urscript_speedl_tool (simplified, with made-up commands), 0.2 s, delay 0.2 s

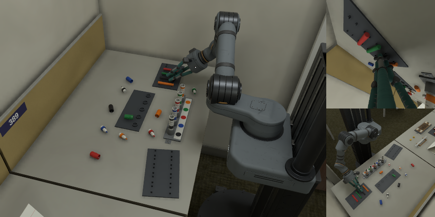R 69 926 1294, -72 68 16, 66 73 -15, 17. Base. Camera 1705, 2 66 75, 100 -3 0

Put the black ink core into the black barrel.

speedl(in_tool([-0.163, -0.050, -0.081, -0.70, -0.32, -0.07]), a=5)
rq_move(229)
set_base([0.000, 0.000, 0.00])
